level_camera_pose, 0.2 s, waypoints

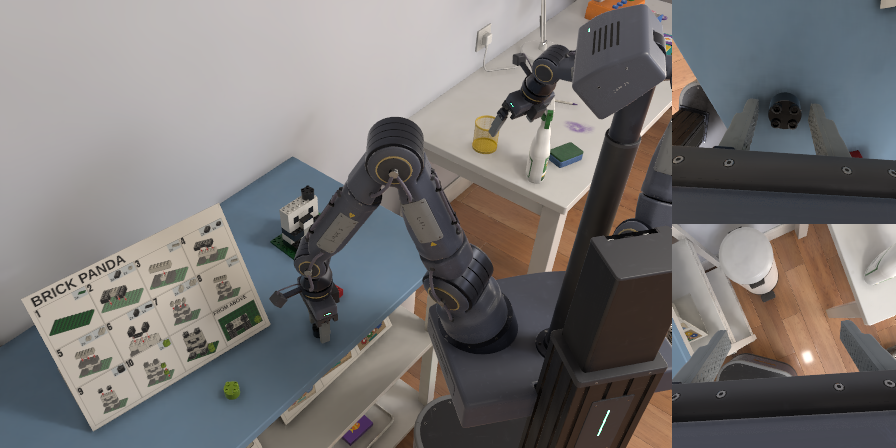R 407 974 1397, -19 92 34, 87 1 49, 110. L -74 1173 930, 0 100 0, -40 0 92, 50. Base. Camera 1193, -2 68 73, 100 3 0
R602743599481592534587501549110 L482793483500600500460500592050 B500500500

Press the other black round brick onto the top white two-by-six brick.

R602744599 L482793483500600500460500591010
